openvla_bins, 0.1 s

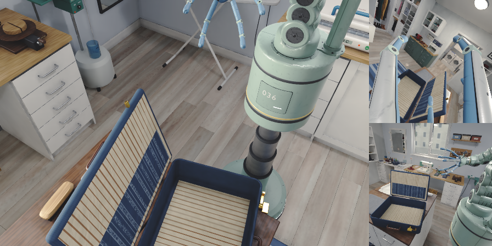R 101 -268 812, -11 83 -54, -93 12 36, 182, tips 0 -100 192, 95 -31 192, 59 81 192, -59 81 192, -95 -31 192. Camera 1106, 0 -66 -75

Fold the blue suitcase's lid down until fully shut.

128 128 128 128 128 128 255 128 128 128 128 128 128 128 128 128 128 128 128 128 128 128
